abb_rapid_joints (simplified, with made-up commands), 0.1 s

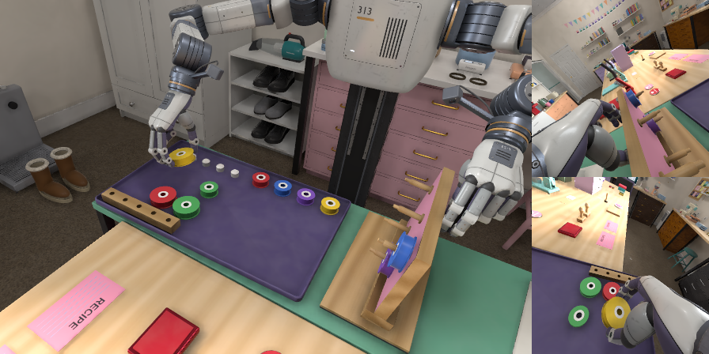R joints 54 66 -57 110 53 -69 68, 562 -313 88, 0 23 -97, 94 -34 -8, 51, tips 15 13 125, 24 79 125, 6 80 125, -10 42 57, -22 41 52. L joints 110 63 -119 119 40 -43 81, 587 237 162, 28 -16 -95, -96 4 -29, 46, tips 15 -16 124, 24 -77 126, 7 -77 125, -10 -40 66, -21 -39 59. Torso joints 646. Base. Camera 1086 122 535, -73 -31 -60, -43 90 6
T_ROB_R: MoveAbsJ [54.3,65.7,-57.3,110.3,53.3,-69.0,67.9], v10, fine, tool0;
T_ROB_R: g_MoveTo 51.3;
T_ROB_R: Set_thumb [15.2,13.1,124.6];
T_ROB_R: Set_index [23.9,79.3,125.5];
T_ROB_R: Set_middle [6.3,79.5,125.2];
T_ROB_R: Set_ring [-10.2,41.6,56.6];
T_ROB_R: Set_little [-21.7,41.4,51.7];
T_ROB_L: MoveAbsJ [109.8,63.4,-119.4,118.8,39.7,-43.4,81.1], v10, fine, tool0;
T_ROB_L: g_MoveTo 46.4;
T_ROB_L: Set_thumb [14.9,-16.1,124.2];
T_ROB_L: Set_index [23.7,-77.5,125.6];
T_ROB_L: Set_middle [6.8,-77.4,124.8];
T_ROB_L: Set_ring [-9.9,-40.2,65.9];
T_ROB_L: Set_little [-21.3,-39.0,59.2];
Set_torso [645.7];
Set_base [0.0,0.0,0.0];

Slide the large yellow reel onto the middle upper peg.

T_ROB_R: MoveAbsJ [53.7,61.9,-54.9,110.7,57.4,-68.1,74.0], v300, fine, tool0;
T_ROB_R: g_MoveTo 36.4;
T_ROB_R: Set_thumb [15.9,25.2,123.5];
T_ROB_R: Set_index [23.7,73.2,125.3];
T_ROB_R: Set_middle [6.3,73.3,124.1];
T_ROB_R: Set_ring [-10.2,43.6,55.6];
T_ROB_R: Set_little [-21.4,41.6,51.2];
T_ROB_L: g_MoveTo 46.1;
T_ROB_L: Set_thumb [15.1,-15.4,124.6];
T_ROB_L: Set_index [23.8,-77.4,125.7];
T_ROB_L: Set_middle [6.9,-77.3,124.8];
T_ROB_L: Set_ring [-9.9,-39.8,66.2];
T_ROB_L: Set_little [-21.1,-39.1,58.5];
Set_base [0.0,0.2,0.0];
